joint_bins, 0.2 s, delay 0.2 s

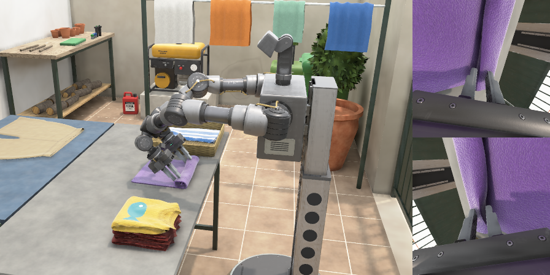R joints 94 -7 -142 57 -69 71 53, 474 -96 39, -69 5 -72, 72 5 -69, 18. L joints 95 -7 -143 56 -66 71 54, 484 97 39, -67 -5 -74, -75 5 66, 18. Torso joints 691. Base. Camera 62 1799 923, 16 -92 -37, -98 -17 1

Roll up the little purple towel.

130 132 135 131 126 118 130 42 130 131 134 131 126 121 130 41 128 128 128 128
